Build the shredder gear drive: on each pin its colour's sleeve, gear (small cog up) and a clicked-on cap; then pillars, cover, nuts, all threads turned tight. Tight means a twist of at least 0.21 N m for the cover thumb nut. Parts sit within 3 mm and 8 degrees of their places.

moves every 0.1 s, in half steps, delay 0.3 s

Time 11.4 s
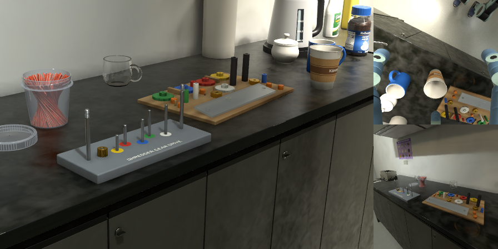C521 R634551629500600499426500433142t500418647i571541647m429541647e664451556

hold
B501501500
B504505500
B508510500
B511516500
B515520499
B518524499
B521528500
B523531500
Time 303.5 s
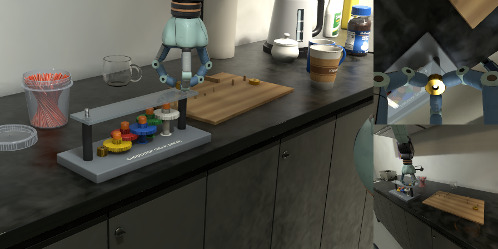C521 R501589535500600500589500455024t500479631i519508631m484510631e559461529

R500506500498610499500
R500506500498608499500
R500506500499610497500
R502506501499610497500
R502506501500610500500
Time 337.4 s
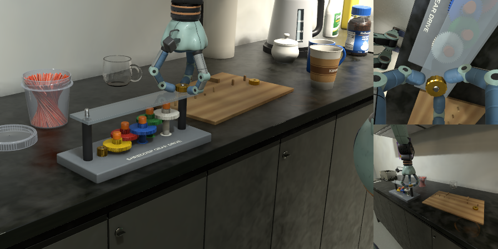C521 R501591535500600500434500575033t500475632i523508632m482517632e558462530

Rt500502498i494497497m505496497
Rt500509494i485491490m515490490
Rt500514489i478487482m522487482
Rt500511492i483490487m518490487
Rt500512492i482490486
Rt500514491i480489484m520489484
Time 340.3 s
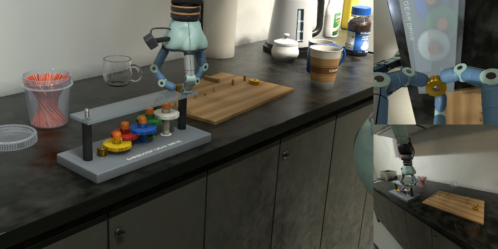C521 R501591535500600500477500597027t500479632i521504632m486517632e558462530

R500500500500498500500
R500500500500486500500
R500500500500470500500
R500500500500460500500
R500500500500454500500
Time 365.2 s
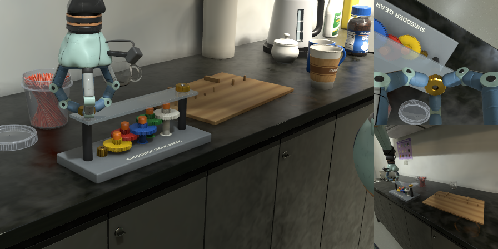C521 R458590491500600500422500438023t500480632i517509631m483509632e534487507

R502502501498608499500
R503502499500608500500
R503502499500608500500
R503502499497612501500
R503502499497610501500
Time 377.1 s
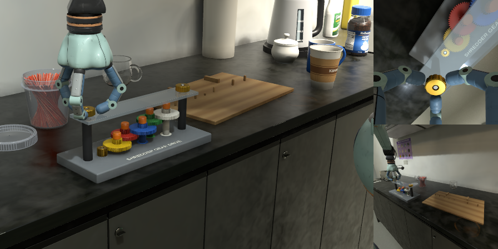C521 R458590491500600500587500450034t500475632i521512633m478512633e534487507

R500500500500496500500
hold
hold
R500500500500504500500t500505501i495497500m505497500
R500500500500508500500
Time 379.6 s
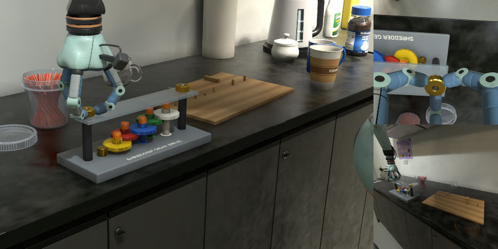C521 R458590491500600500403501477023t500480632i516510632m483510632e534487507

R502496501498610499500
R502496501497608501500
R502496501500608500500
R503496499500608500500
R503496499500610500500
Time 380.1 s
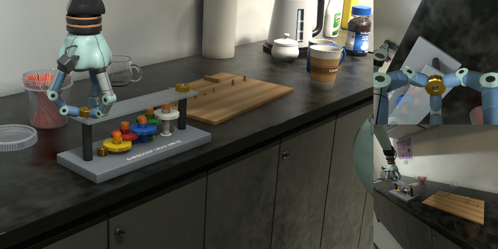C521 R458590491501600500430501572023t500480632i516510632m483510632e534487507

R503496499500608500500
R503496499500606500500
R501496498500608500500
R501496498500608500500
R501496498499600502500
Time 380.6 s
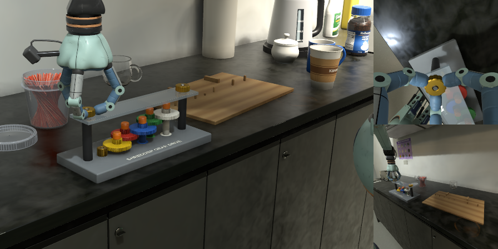C521 R458590491501600500525500597023t500480632i516510632m483510632e534487507

R501496498500562500500
R501496498500522500500
hold
hold
Rt500513492i482489486m519489485
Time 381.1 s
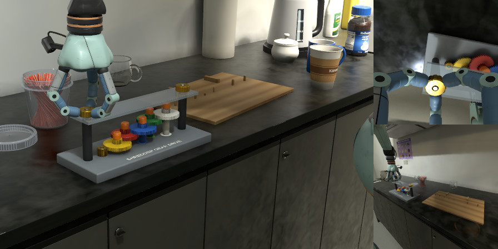C521 R458590491500600500591500543023t500480632i516510632m483510632e534487507

R501498498500494500500t500504498i493496496m507496496
R501498498500482500500t500499500i501500500m499500500
R501498498500466500500t500497500i503501500m497502500
R501500498500440500500t500496500i503502500m496502500
R500500500500416500500
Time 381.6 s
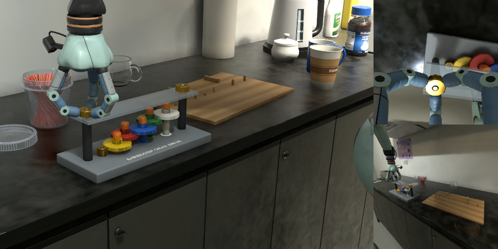C521 R458590491500600500590500544024t500480632i517510633m483510632e534487507

R500500500500400500500
R500500500502386501500
R500500500502380501500i501500500
R500500500500382500500
R500500500500384500500
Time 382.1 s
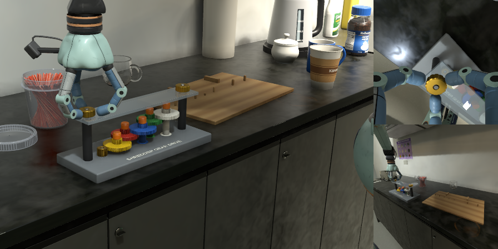C521 R458590491500600500538500592032t500475632i520512633m479512633e534487507

R499500502500384500500
R500500500500382500500
R500502500500382500500i501500500
R500500500500384500500
R500500500502382501500
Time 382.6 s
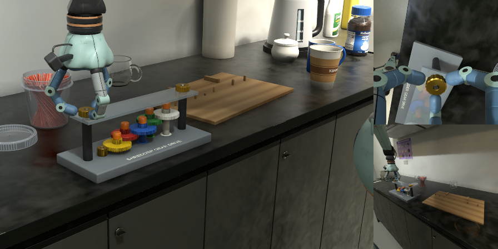C521 R458590491500600500433500575033t500475632i521512633m478512633e534487507

R500500500502382501500
R500500500500382500500
R500500500500382500500
R500500500500384500500
R500500500502382501500
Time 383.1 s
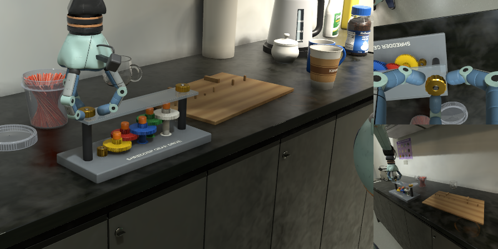C521 R459590491500600500404500472034t500475632i522512633m478512633e534487507

R500500500502384501500
R500500500500384500500
R500500500500382500500
R500500500502380501500
R500500500502384501500
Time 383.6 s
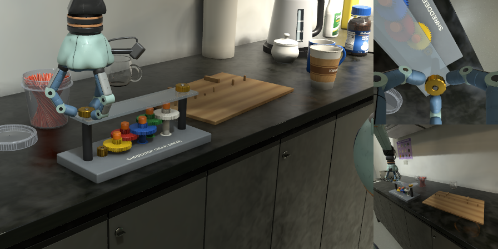C521 R459590491500600500481500402034t500475632i522512633m478512633e534487507

R500500500500384500500
R500500500500384500500
R500500500500382500500
R500500500500392500500
R500500500500432500500
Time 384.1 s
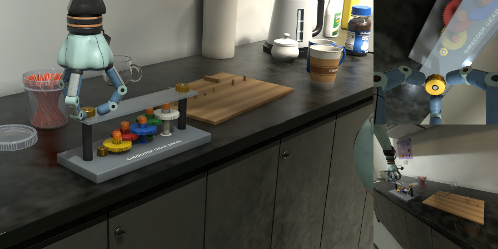C521 R459590491500600500581500441034t500475632i522512633m478512633e534487507

R500500500500476500500
hold
hold
Rt500505500i495498500m505498500
R500500500500506500500
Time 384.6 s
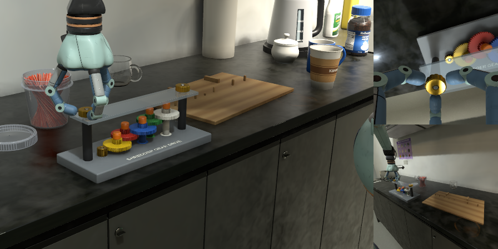C521 R458590491501600500600499501034t500475632i522512633m478512633e534487507

R500500500500520500500t500504500i495497499m505498500
R500500500500536500500t500498500i499500499m505497500
R500500500500560500500t500505496i490495493m509494494
R500500500500582500500t500513491i481490486m517489486
R499500502500598500500t500517489i477488482m520487481
R499498502500606500500t500518489i477487481m522487480
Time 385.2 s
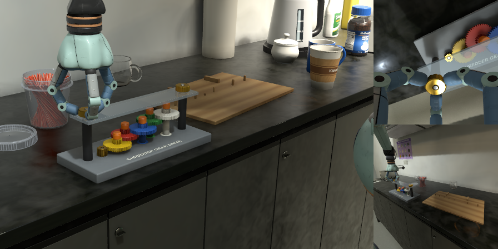C521 R459590491501600500598499480026t500478633i519510633m483510633e534487507

R500498500500608500500t500517489
R500498500500608500500
R500498500500608500500
R500498500498608499500
R500498500498608499500
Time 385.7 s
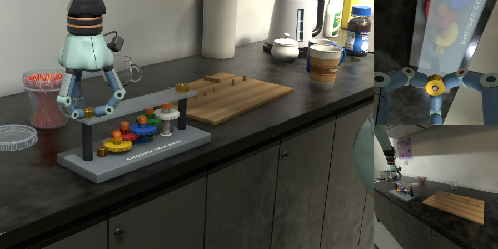C521 R458590491500600500540500409023t500480632i516510632m483509632e534487507

R500498500498608499500
R502498501500606500500
R502498501500608500500
R502498501498608499500
R502498501498610499500
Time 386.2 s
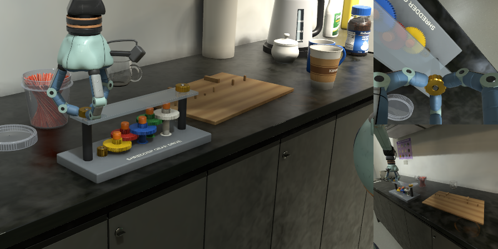C521 R458590491500600500443500418023t500480632i516510632m483509632e534487507

R502498501500608500500
R502496501500606500500
R503496499500610500500
R503496499499610502500i479485481m523487479
R503496499499606502500
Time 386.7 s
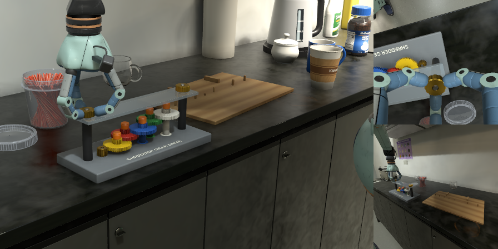C521 R458590491500600500400500506023t500480632i516510632m483510632e534487507

R503496499498608499500
R501496498498610499500
R501496498500608500500
R501496498500608500500
R501496498500610500500
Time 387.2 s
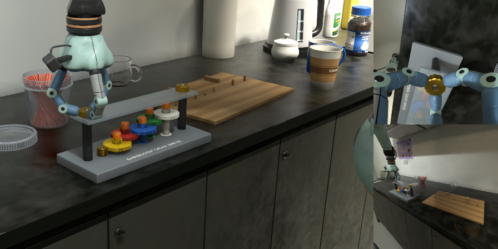C521 R458591491501600500454501589023t500480632i517510632m483510632e534487507

R501496498500610500500
R501496498500608500500
R501496498499608502500
R501496498500602500500
R499496497500562500500
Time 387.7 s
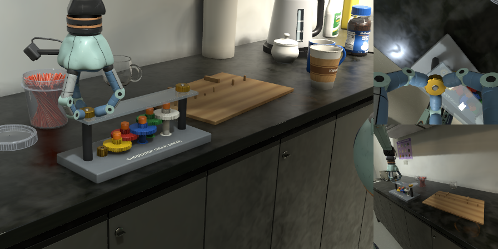C521 R459591491501600500552500585023t500480632i517510632m483510632e534487507

R498496499500522500500
hold
hold
R500498500500498500500t500513492i483488487m518489485
R500498500500494500500t500505498i494495497m507496496
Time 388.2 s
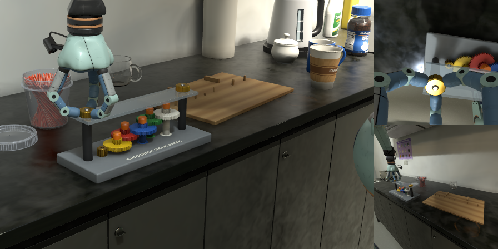C521 R459591491500600500591500541023t500480632i517510632m483510632e534487507

R498498499500482500500t500499500i501500500m499500500
R499498497500464500500t500497500i503502500m497502500
R501500498500440500500t500495500i503502500m497502500
R500500500500418500500i502501499
R500500500500402500500t500499500
R500502500500392500500i501500500m498501500
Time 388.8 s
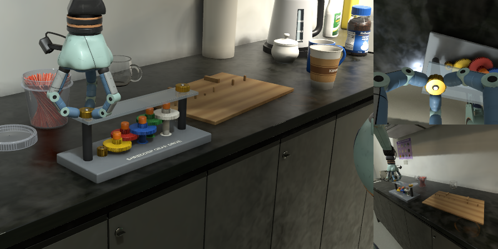C521 R458590491500600500584500554027t500478632i518512633m481510633e534487507

R500502500500390500500
R499500502500390500500i501500500
R501500503502388501500i501500500
R502500501502388501500
R501500498500390500500
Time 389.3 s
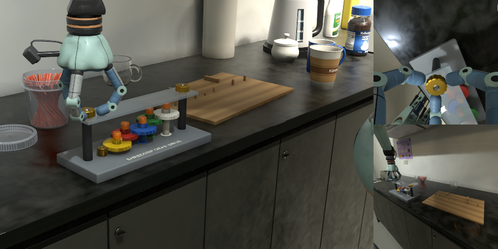C521 R458590491500600500508500600033t500475632i521512632m479512633e534487507

R498500499500388500500
R499500502500390500500
R500500500500388500500
R500500500500390500500
R500500500500390500500
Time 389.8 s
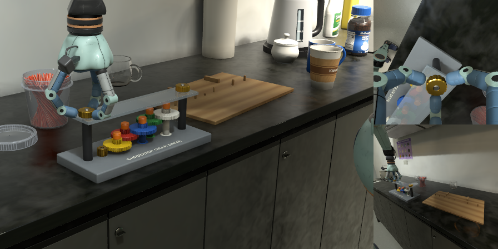C521 R458590491500600500417500556034t500475632i521512632m478512633e534487507

R500500500502388501500
R500500500502388501500
R500500500500388500500
R500500500500386500500
R500500500502388501500
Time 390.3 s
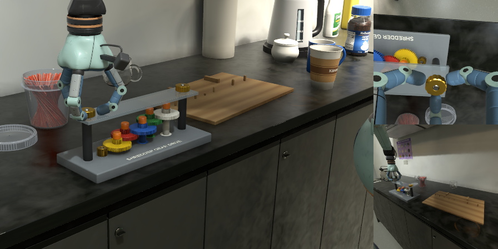C521 R458590491500600500410500456034t500475632i521512632m478512633e534487507

R500500500502390501500
R500500500500388500500
R500500500500388500500
R500500500502390501500
R500500500502390501500
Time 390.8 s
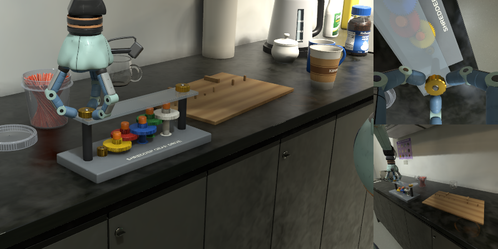C521 R458590491500600500494500400034t500475632i521512632m478512633e534487507

R500500500500390500500
R500500500500396500500
R500500500500434500500
hold
hold
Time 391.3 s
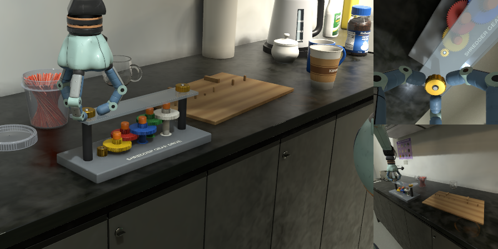C521 R458590491500600500584500446034t500475632i521512632m478512633e534487507

hold
R500500500500502500500t500505500i496498500m505498499
R500500500500506500500
R500500500500520500500i496498500m505497500
R500500500500536500500t500499500i500499500m500499500
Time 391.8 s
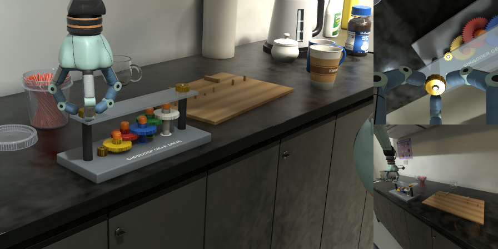C521 R458590491500600500596500472033t500476632i521512632m478512633e534487507

R500500500500562500500t500506496i491494494m509494494
R500500500500582500500t500513491i482490486m517490486
R500500500500594500500t500518488i476488480m523487480
R500498500500598500500i477489482m521487482
R500498500500600500500
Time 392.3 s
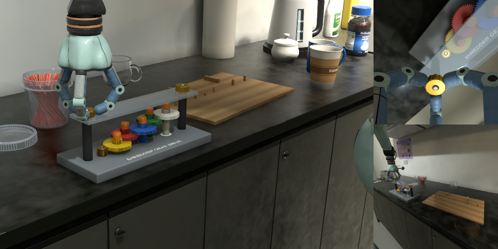C521 R458591491500600500580500440024t500479632i518509632m483510632e534487507

R500498500498602499500i478488482
R500498500498600499500
R500498500500598500500
R500498500500598500500
R500498500498600499500
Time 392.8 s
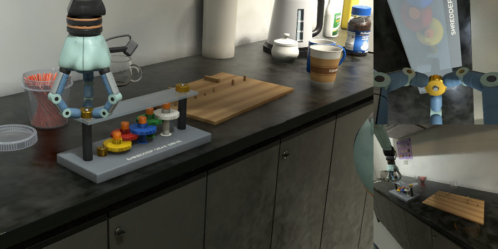C521 R458591491500600500499500400023t500480631i517509632m483510631e534487507

R500496500498600499500
R500496500500600500500
R500496500500602500500
R500496500499600502500
R500496500499600502500
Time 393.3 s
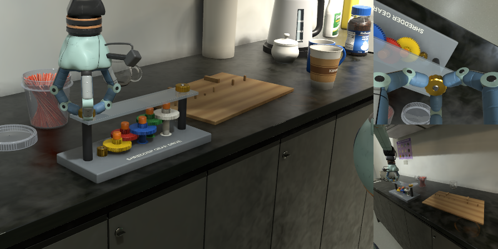C521 R458591491501600500419500441023t500480631i517509632m483510631e534487507

R501496498500600500500
R501496498498598499500
R500496500497600501500
R500496500500600500500
R501496498500594500500t500516489i476489481m520486482
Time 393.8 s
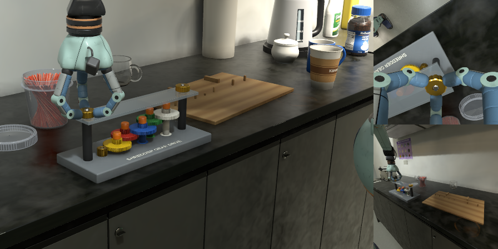C521 R458591491501600500405500532023t500480631i517509632m483510632e534487507

R501498498500560500500
Ri474492480m519482481
R501498498500506500500
Ri473494480m518480481
hold
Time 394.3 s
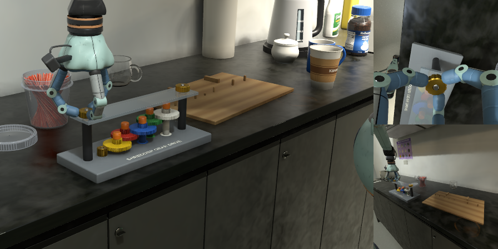C521 R459591491500600500450500586025t500480632i520506632m486514632e534487507

Rm517479480
R500498500500512500500
R500498500500522500500i472495479m517478480
R500498500500524500500
R501498498498524499500i472497480m516477480
R501498498498516499500
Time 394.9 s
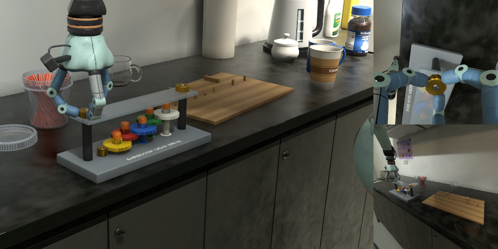C521 R458591491500600500453500588025t500480632i520506632m485514632e534487507

R502498501500508500500i472499480m516475479
hold
hold
Rt500512492i477497484m515480483
Rt500504497i492499496m506493496
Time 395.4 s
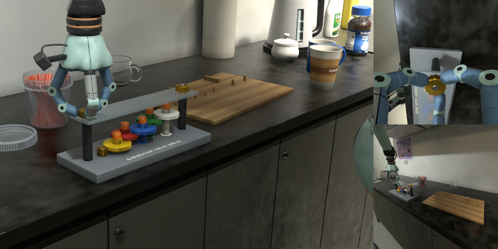C521 R458591491500600500466500594024t500480632i519505632m486515632e534487507

Rt500499500i501500500m499500500
Rt500497500i503502500m497502500
Rt500495500i504504500m495502500
R500500500t500487502i514512505m483506505
Rt500486507i514514508m484504508
Rt500489507i509510506m488502506
Ri505507505m491501505
Ri503505503m492500504
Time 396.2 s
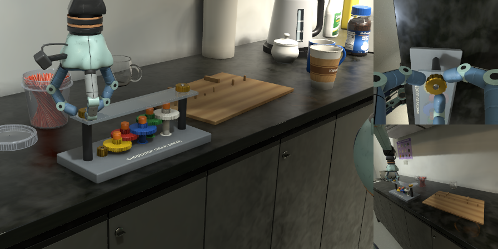C521 R458590491500600500467500594038t500473632i525509634m480518633e534487507

Rt500498501m491500503
Rt500499500i499500500m491501504
Ri499499499m490502504
Rt500501500m490502504
R503508499m489502504
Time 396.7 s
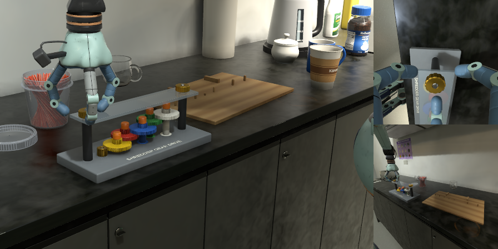C521 R458589491500600500467500595059t500462640i534520641m471518638e534487507

R503504499
R502496501m489502504
R504482501m491503503
R502468501
R500450500m504500499
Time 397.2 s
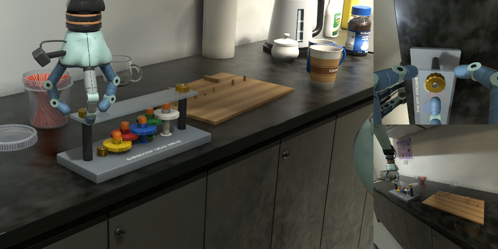C521 R458589491500600500467500595061t500462640i533519640m466518640e534487507

R500440500m507499498
R502440501m507498498
R500442500m504499498
R500454500
R500470500
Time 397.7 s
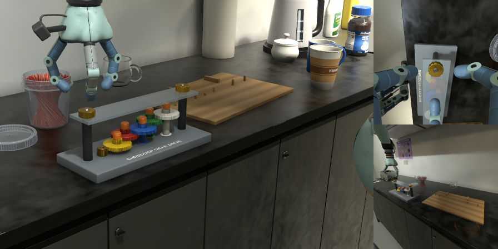C521 R458577491500600500467500595062t500462640i533519640m464520641e537482507

R501486498
hold
R500500500
hold
hold
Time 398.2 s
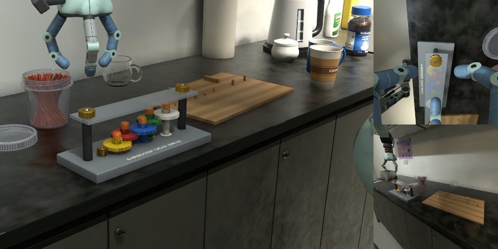C521 R459568491500600500467500595060t500462640i533519640m467519639e540478508

hold
hold
hold
hold
hold
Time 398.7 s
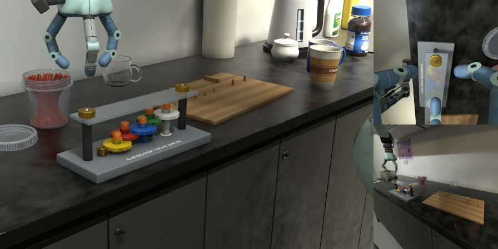C521 R459568491500600500467500595060t500462640i533519640m467519639e540478508

hold
